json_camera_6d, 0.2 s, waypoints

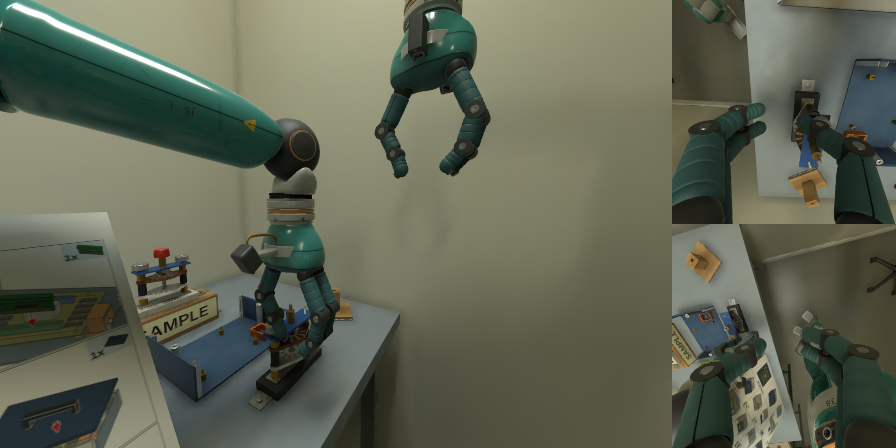R 104 -73 264, -1 99 10, 77 7 -63, 39, tips 0 -29 146, 12 28 146, -12 28 147. L -57 144 297, 0 99 10, -86 -5 50, 33, tips 0 22 144, 12 -28 146, -12 -28 147. Base. Camera 277, 0 -99 -11
{"right": {"position": [0.104, -0.073, 0.264], "rotation": [0.632, -0.074, 0.771, 0.775, 0.072, -0.628], "gripper": 0.039, "thumb": [0.000, -0.029, 0.146], "index": [0.012, 0.028, 0.146], "middle": [-0.012, 0.028, 0.147]}, "left": {"position": [-0.057, 0.144, 0.297], "rotation": [-0.502, 0.085, -0.861, -0.865, -0.055, 0.499], "gripper": 0.033, "thumb": [0.000, 0.022, 0.144], "index": [0.012, -0.028, 0.146], "middle": [-0.012, -0.028, 0.147]}, "base": [0.000, 0.000, 0.000]}

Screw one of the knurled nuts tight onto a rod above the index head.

{"right": {"position": [0.103, -0.072, 0.264], "rotation": [0.632, -0.074, 0.771, 0.775, 0.071, -0.628], "gripper": 0.039, "thumb": [0.000, -0.029, 0.146], "index": [0.012, 0.028, 0.146], "middle": [-0.012, 0.027, 0.147]}, "left": {"position": [-0.067, 0.145, 0.298], "rotation": [-0.497, 0.084, -0.864, -0.868, -0.056, 0.494], "gripper": 0.046, "thumb": [0.000, 0.036, 0.147], "index": [0.012, -0.028, 0.146], "middle": [-0.012, -0.028, 0.147]}, "base": [0.000, 0.000, 0.000]}
